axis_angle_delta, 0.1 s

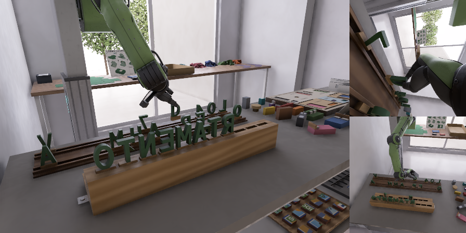R 165 -533 102, 74 7 -66, -2 100 9, 2, tips 15 34 124, 16 57 126, 7 44 72, -10 40 64. Base. Camera -223 -1233 321, 46 83 -32, 87 -50 -3

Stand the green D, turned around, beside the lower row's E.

position: 2.6 -2.5 2.6; rotation: 0.72 0.07 0.69 0.7; gripper: 0.0; thumb: 0.1 0.3 -0.1; index: 0.0 -0.3 -0.1; middle: 0.0 0.0 0.0; ring: 0.0 0.1 -0.1
base: 0.0 0.0 0.0
